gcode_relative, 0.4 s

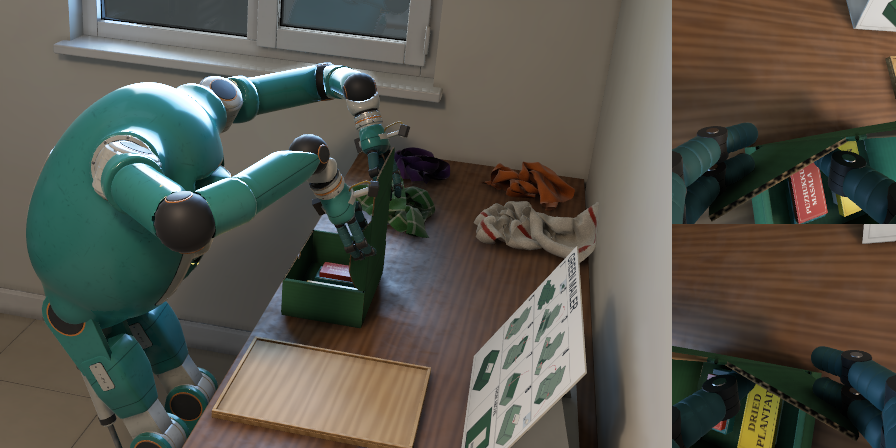R 500 -118 1017, 42 39 -82, 23 -92 -32, 36, tips 0 -27 145, 12 26 147, -12 27 147. L 496 150 1013, 42 -39 -82, -20 -92 33, 36, tips 0 27 145, 12 -25 147, -12 -27 146. Base. Camera 771 -1723 1787, -18 89 -41, 97 23 7

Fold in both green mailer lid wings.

T1 G91 G1 X-8.4 Y3.9 Z-3.8 A7.3 B8.8 C-15.9 S35.7
T2 G91 G1 X-8.2 Y-4.1 Z-3.8 A-7.2 B8.6 C15.7 S35.7
T2 M100 (thumb) 0.0 -0.1 0.9
T2 M100 (middle) 0.0 0.9 0.1
